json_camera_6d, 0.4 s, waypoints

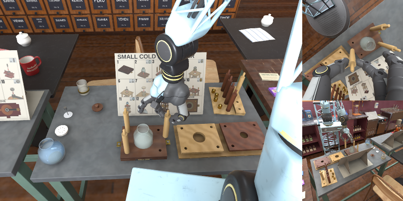R 57 54 705, -2 69 72, -81 -44 39, 15, tips 0 -21 175, 30 95 176, 0 17 177, -30 95 176. Camera 765, 1 -70 -71
{"arm": {"position": [0.057, 0.054, 0.705], "rotation": [-0.588, 0.578, -0.566, -0.809, -0.437, 0.393], "gripper": 0.015, "thumb": [0.000, -0.021, 0.175], "index": [0.030, 0.095, 0.176], "middle": [0.000, 0.017, 0.177], "ring": [-0.030, 0.095, 0.176]}}

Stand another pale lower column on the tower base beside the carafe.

{"arm": {"position": [0.038, 0.107, 0.733], "rotation": [-0.587, 0.574, -0.571, -0.809, -0.438, 0.391], "gripper": 0.000, "thumb": [0.000, -0.001, 0.166], "index": [0.030, 0.095, 0.176], "middle": [0.000, -0.014, 0.161], "ring": [-0.030, 0.095, 0.176]}}
